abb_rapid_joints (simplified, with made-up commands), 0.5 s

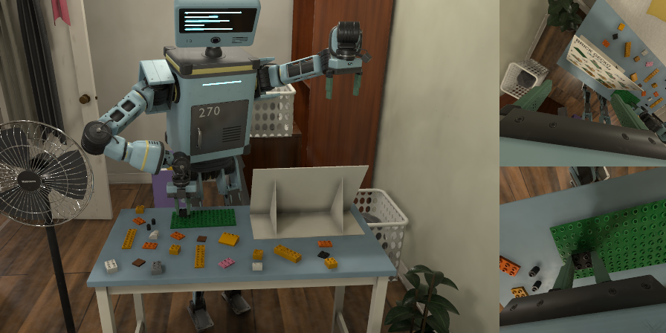R joints 69 58 -103 129 49 -71 102, 253 -243 41, -1 0 -100, 37 93 0, 31. L joints 122 35 -81 68 98 -115 36, 530 282 512, 0 0 -100, 0 -100 0, 110. Torso joints 501. Base. Camera 1674 -693 828, -82 43 -38, 47 88 0
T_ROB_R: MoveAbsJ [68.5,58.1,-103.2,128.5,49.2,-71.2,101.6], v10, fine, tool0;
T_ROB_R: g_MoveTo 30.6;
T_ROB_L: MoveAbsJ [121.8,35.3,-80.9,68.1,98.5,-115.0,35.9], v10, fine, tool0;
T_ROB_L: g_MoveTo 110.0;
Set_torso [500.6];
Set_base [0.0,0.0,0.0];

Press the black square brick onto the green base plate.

T_ROB_R: MoveAbsJ [67.4,57.7,-103.4,127.1,47.8,-70.2,101.4], v30, fine, tool0;
T_ROB_R: g_MoveTo 0.0;
T_ROB_L: MoveAbsJ [121.9,35.2,-80.9,68.2,98.5,-115.0,36.1], v10, fine, tool0;
Set_base [-0.2,0.0,0.0];
